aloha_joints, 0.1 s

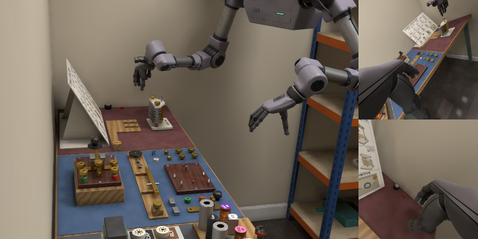R joints -1 16 98 -25 -103 101, 369 -481 153, 5 -7 -100, -25 -97 6, 48, tips 15 15 125, 23 78 126, 5 78 125, -11 40 66, -27 38 59. L joints -17 37 127 56 -68 -30, 369 288 189, 3 -4 -100, -64 77 -6, 96, tips 15 12 123, 26 -105 124, 5 -106 125, -16 -106 122, -40 -102 103. Torso joints 564. Base. Camera 1524 1157 721, -61 -71 -34, -77 64 5
[-0.295, 0.645, 2.211, 0.972, -1.180, -0.528, 1.00, 0.015, 0.012, 0.123, 0.026, -0.105, 0.124, 0.005, -0.106, 0.125, -0.016, -0.106, 0.122, -0.040, -0.102, 0.103, -0.022, 0.275, 1.712, -0.432, -1.793, 1.766, 0.50, 0.015, 0.015, 0.125, 0.023, 0.078, 0.126, 0.005, 0.078, 0.125, -0.011, 0.040, 0.066, -0.027, 0.038, 0.059, 0.564, 0.000, 0.000, 0.000]

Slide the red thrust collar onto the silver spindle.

[-0.296, 0.643, 2.212, 0.969, -1.183, -0.528, 1.00, 0.015, 0.012, 0.123, 0.026, -0.105, 0.124, 0.005, -0.106, 0.125, -0.016, -0.106, 0.122, -0.040, -0.102, 0.103, -0.026, 0.277, 1.716, -0.427, -1.793, 1.767, 0.50, 0.015, 0.015, 0.125, 0.024, 0.078, 0.126, 0.005, 0.078, 0.125, -0.012, 0.040, 0.066, -0.027, 0.038, 0.060, 0.564, 0.026, -0.024, 0.096]
